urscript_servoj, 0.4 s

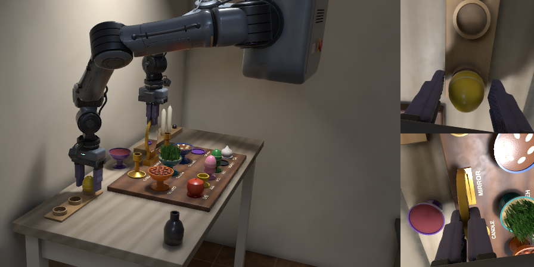R joints 92 16 -112 94 -69 0 72, 460 -63 179, 0 0 -100, -100 -10 0, 10. L joints 79 31 -121 76 -52 -1 44, 509 253 38, 0 0 -100, 100 -5 0, 57. Torso joints 667. Base. Camera -281 1340 634, 35 -89 -30, -92 -38 7
servoj([1.5992, 0.2870, -1.9463, 1.6478, -1.2030, -0.0014, 1.2593]) # right
rq_move(229) # right
servoj([1.3863, 0.5418, -2.1152, 1.3269, -0.9149, -0.0115, 0.7727]) # left
rq_move(101) # left
set_torso([0.667])
set_base([0.000, 0.000, 0.0000])

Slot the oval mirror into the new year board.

servoj([1.5737, 0.2787, -1.9590, 1.6223, -1.1854, -0.0151, 1.2407]) # right
rq_move(236) # right
set_base([0.000, 0.000, -0.0004])
